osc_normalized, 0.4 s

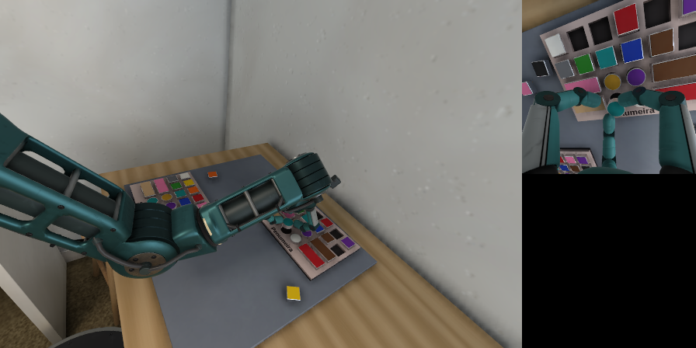R 607 -16 40, 13 14 -98, -65 -73 -19, 29, tips 0 -22 136, 20 12 136, -21 12 136. Base. Camera 283 -324 476, 47 66 -58, 86 -50 12

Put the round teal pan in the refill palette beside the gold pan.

[-0.005, -0.003, -0.057, 0.000, 0.000, 0.000, 0.63, 0.000, 0.000, 0.000, 0.000, 0.000, 0.000, 0.000, 0.000, 0.000, 0.000, 0.000, 0.000]
